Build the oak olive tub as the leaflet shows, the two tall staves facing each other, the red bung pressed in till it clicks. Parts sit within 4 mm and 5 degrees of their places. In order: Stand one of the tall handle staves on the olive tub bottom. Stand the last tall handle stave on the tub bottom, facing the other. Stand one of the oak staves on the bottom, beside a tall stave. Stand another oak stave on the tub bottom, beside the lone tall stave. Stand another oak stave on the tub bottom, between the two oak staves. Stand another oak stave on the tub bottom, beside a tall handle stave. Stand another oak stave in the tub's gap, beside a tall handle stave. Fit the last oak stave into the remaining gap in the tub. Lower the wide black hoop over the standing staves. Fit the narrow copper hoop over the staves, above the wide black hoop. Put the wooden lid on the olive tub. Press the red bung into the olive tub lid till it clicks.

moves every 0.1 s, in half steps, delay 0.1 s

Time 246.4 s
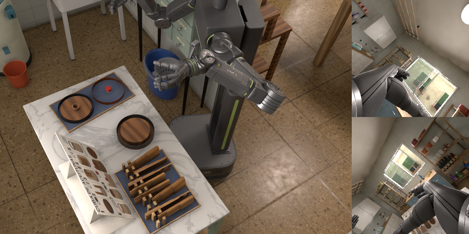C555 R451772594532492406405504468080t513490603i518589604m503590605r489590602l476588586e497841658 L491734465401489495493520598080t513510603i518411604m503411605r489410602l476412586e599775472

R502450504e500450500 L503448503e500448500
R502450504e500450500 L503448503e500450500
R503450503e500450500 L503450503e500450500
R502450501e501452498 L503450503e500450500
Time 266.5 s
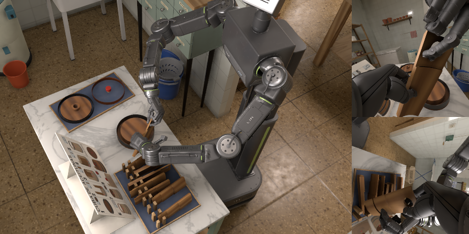C555 R486832479456573448586518453002t513531605i521547606m505546606r492534554l482533550e497798584 L477852471513585552583519448003t512468604i520452605m505452605r492465547l482465543e562804437

Rt504529484i495481492m499486491r500500499l501500498
Rt508542468i493474486m498478485r500500498
Rt509545462i492473483m498477483r500500498
Ri492473484m500478485r500500498l500500498
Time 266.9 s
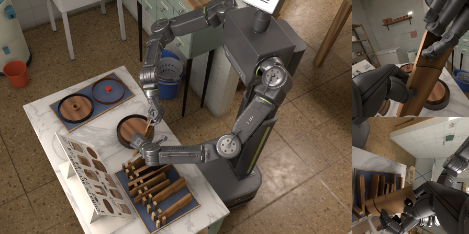C555 R486832479456573448586518453000t513533604i521544606m504544604r492534552l482533548e497798584 L477852471513585552583519448003t512468604i520452605m505452605r492465547l482465543e562804437

Rr500500498
Ri492473484r500500498l500500498
Rt503532482
Rt500518492 Lt509456466m498525483r499499500
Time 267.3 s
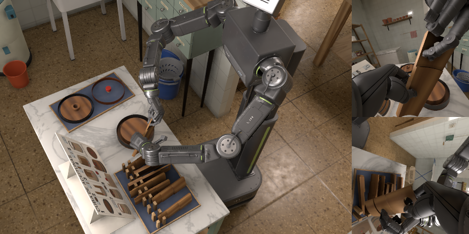C555 R486832479456573448586518453000t513534604i520545606m505545604r492534550l482533546e497798584 L477852471513585552583519448003t512468604i520452605m505452605r492465547l482465543e562804437

Rt500519491i492474484
Rt502524490i493478487m499483488
Rt503527490i495483489m499487490r500501499
R501500502t503526490
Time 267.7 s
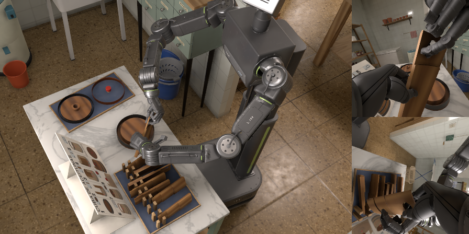C555 R486832479456573448586518453000t511525606i518536603m504537601r492534550l482533546e497798584 L477852471513584552583519448003t514469604i519452605m505453605r491464547l482465543e562804437

Rt503525491
hold
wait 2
Lt502473487i498515494m499513493
L503496501t499500500i500501500m500501500
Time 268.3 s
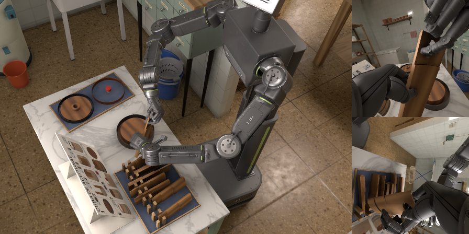C555 R486832479456573448586518453000t511524606i518536603m504536601r492535549l482533546e497798584 L477852471513584552583519448003t514469604i519452605m505453605r491464547l482465543e562804437

Lt500501500i499499500m500499500
Lt500501500i498499500m500498500
Lt500500499i499498499m500498499
Lt500501499i500498499m500498499
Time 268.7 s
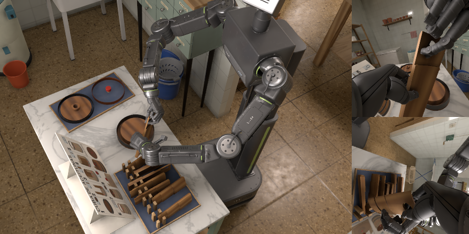C555 R486832479456573448586518453000t511524606i518536603m504536601r492535549l482533546e497798584 L477852471513584552583519448008t514472605i520450606m505452605r491464547l482465543e562804437

Lt499507499i500492499m500493500r500501503l500501503
L503496501t499507500
L502488496t499505500i500496500r500502506l501502505
R501498502 L499474488i501500500l500500503
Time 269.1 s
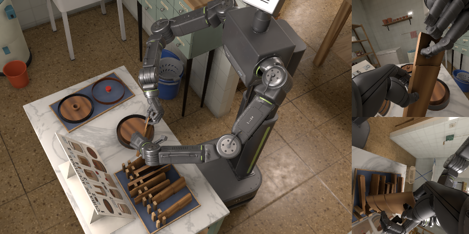C555 R486833479456573448586518453000t511524606i518536603m504536601r492535549l482533546e497798584 L477852471513584552583519448019t514477604i519443605m505446605r491465549l481466545e562804436

R495500511502502499500 L495452472498500501500t499500500r500500503
R484502523505504497500 L494440456495502506500r500500502l500500501
R466508545509506492500 L502466453482504517500l500500501
R450512565514508488500 L513510459470508530500r500500502
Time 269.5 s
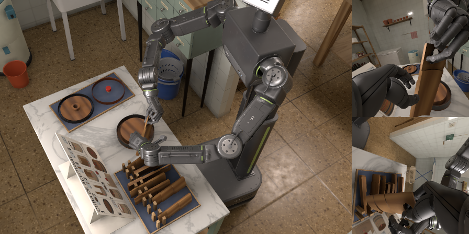C555 R484833481456574449586518452000t511524606i518536603m504536601r492535549l482533546e497798584 L476845466512585551583519448022t513478604i520443605m505444605r491466553l481466548e562801434

R435516583519510485500 L520546469461510539500l501500501
R429518592520510484500 L522562473459510543500e546520483
R426520597522512483500 L524568474459510543500
R424520598522512483500 L525570473459510543500
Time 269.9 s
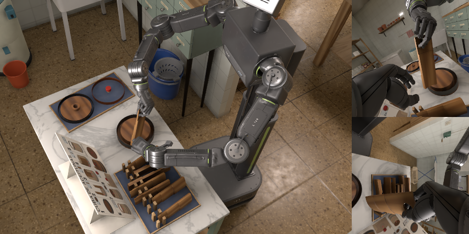C555 R474836494461583459585515449000t511524606i518536603m504536600r492535549l482533546e497796590 L478850459495595532575524439022t513478604i520443605m505444605r491466555l482466549e569802430

R423520596524512481500 L525570473459510543500l500501501
R424520595524512481500e487468502 L525570473459510543500
R428522593522512483500e481454496 L524570471459510543500
R433526587521510485500e479450487 L524572474459510543500
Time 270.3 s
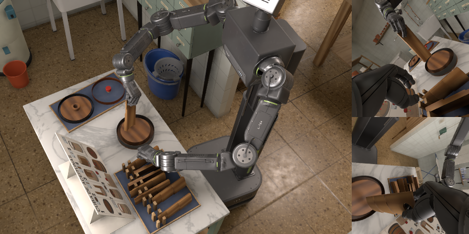C555 R460840511469591474583512445000t511524606i518536603m504536600r492535549l482533546e496792594 L481863453471595508565526428022t513478604i520443605m505444605r491466555l482467550e578807429

R451532563515508490500e486468480 L524572474461510541500
R472536536e494492477 L521570478464508536500
R490532514504502499500e498504479 L516560484474506525500
R499524506 L510546493
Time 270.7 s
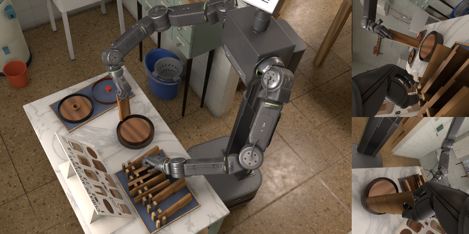C555 R450846524475595484581511442000t511524606i518536603m504536600r492535549l482533546e493786592 L484876447448585489554522419022t513478604i520443605m505444605r491466555l482467550e586815432

L506526498
L503510501498500501500
hold
hold
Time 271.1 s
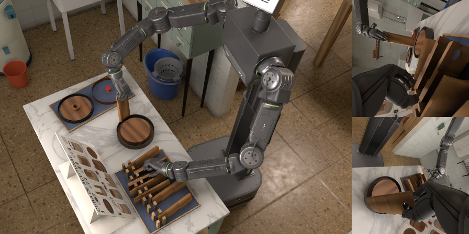C555 R450850524475596485581512442000t511524606i518536603m504536600r492535549l482533546e493787591 L485882446443581485551520417022t513478604i520443605m505444605r491466555l482467550e588820436

hold
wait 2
R504498499
R504496499 L500498500
hold
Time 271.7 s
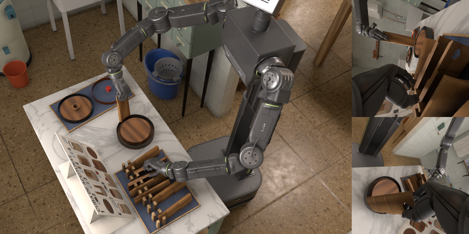C555 R450850524475596485581512442000t511524606i518536603m504536600r492535549l482533546e493787591 L485882446443581485552520417022t513478604i520443605m505444605r491466555l482467550e587820436

hold
hold
Lt500498500i500502500m500502500
R504500502498502501500 L503500501t500496499i499501500m500502499
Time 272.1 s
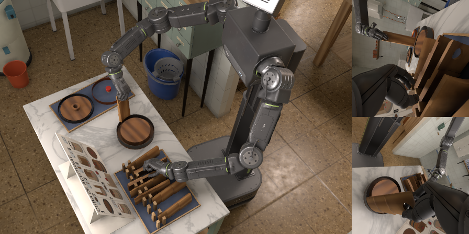C555 R450850524475596485581512442000t511524606i518536603m504536600r492535549l482533546e493787591 L484882446443581485552520417021t513478604i520443605m505444605r491466555l482467550e587820436

R505500504 L503504501t502482495i498508498m500509497r500500498l500500498
R505500504497502502500 L503508501t500499500i499500500m500501500r500501500l501500500
R505500504495502503500 L503510501499500503500t501487496i499507498m500507498r500500499l501500499
R505502504495502503500 L503512501t499508503i501498502m500496502r500500501l500500501
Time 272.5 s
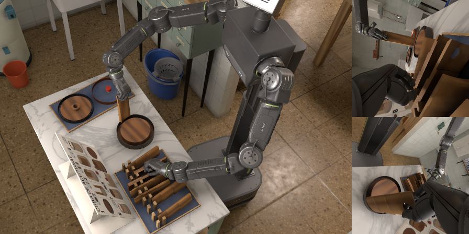C555 R450850524474595484580512441000t511524606i518536603m504536600r492535549l482533546e494788592 L484883446443581485551520417008t513469602i519447604m505449604r491466555l482467549e587820437

R505502504495502503500 L503512501i501498501l500500501
R504504502 L501512502
R504506502 L501512502
R504510502 L500512500
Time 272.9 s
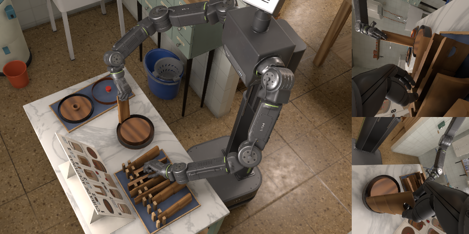C555 R451851525472594482579512440000t511524606i518536603m504536600r492535549l482533546e494789594 L484886446443580485551521417016t512475605i520446605m505446605r491466555l482467550e586822439

R504510502 L501512502
R503510501 L501510504
R503510501 L501510504
R503510501 L499510503
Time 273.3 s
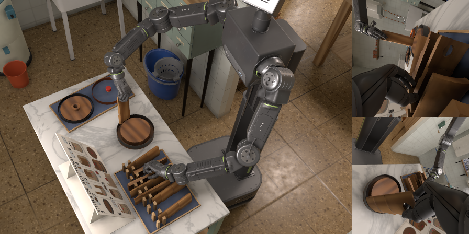C555 R451853525472594482579512440000t511524606i518536603m504536600r492535549l482533546e495790594 L484888446443580485551521417017t512475605i520446605m505446605r491466555l482467550e585823441

R503510501 L499512503
R501510502 L499512503
R502510503 L501510504
R502510503 L501510504
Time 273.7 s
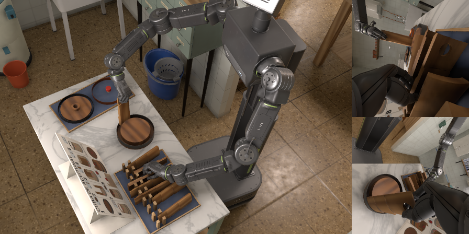C555 R450855525472594482579512440000t511524606i518536603m504536600r492535549l482533546e495791593 L484891446443580485551521417016t512475605i520446605m505446605r491466555l482467550e584824443

R504510502 L502512503
R503510501 L501514502t502502500
R502510499 L502514499
R502496499 L502498499t505505501
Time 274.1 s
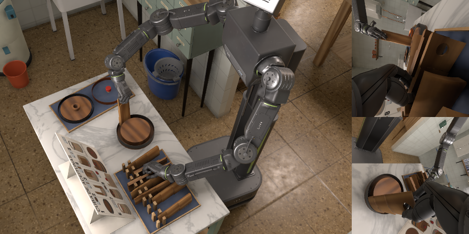C555 R451857525472594482579512440000t511524606i518536603m504536600r492535549l482533546e495792592 L483892447442580484551520417013t509472603i520446605m505446605r491466555l482467550e583824445

Lt506506501
Lt502502500
Lt499500500
R504496502 Lt499499500
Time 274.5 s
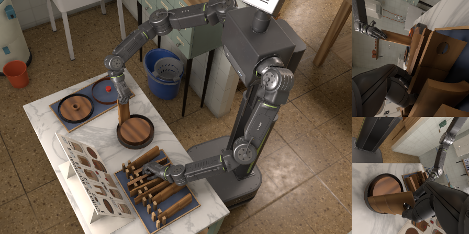C555 R451857525472594482579512440000t511524606i518536603m504536600r492535549l482533546e495792593 L483892447443581485551521417018t514477604i520446605m505446605r491466555l482467550e583824444

Lt499499500
hold
R502500499
R503502501
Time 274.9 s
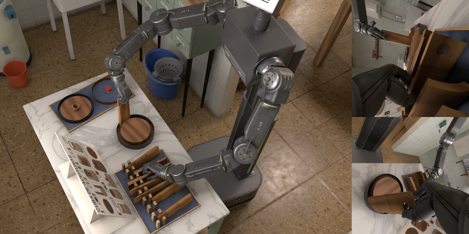C555 R451857525472594482579512440000t511524606i518536603m504536600r492535549l482533546e495792593 L483892447443580485551521417017t513476604i520446605m505446605r491466555l482467550e583824444

R503506501498498501500
R501506502
R501506502
R503506501
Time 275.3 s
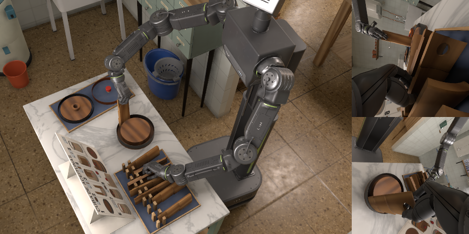C555 R450858525472594481579512440000t511524606i518536603m504536600r492535549l482533546e495792592 L483892447443580485551521417017t513476604i520446605m505446605r491466555l482467550e583824444

hold
R503502501
hold
hold
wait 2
